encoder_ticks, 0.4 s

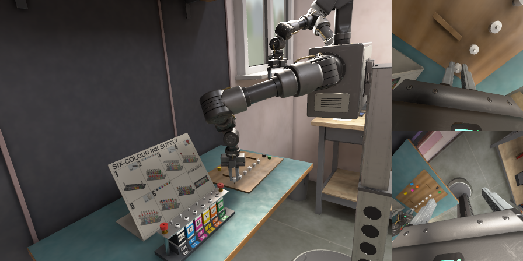R joints 144 38 -125 125 -68 34 -164, 421 -280 431, 0 -1 -100, -42 -91 0, 110. L joints 76 43 -113 109 -62 -19 89, 418 298 39, 0 0 -100, -90 -44 0, 17. Torso joints 908. Base. Camera -133 1209 606, 61 -74 -28, -78 -61 -10
3689,2477,622,3471,1275,2438,178,110,2918,2538,766,3291,1341,1828,3064,17,908,0,0,2048

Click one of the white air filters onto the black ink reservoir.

3691,2476,623,3471,1274,2440,179,110,3054,2626,788,3411,1241,1919,3198,8,907,0,0,2048
